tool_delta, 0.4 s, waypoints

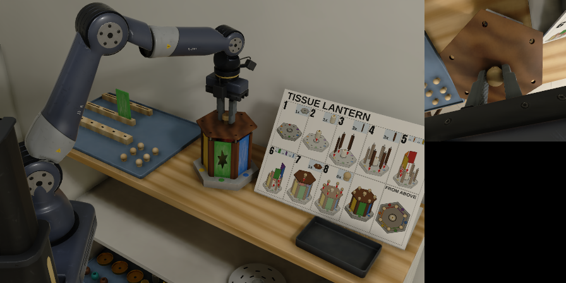R 44 653 1182, 1 100 0, 82 -1 -57, 25. Base. Camera 842, 0 53 85, 100 -1 0

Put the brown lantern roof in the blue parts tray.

R500500483500500500476
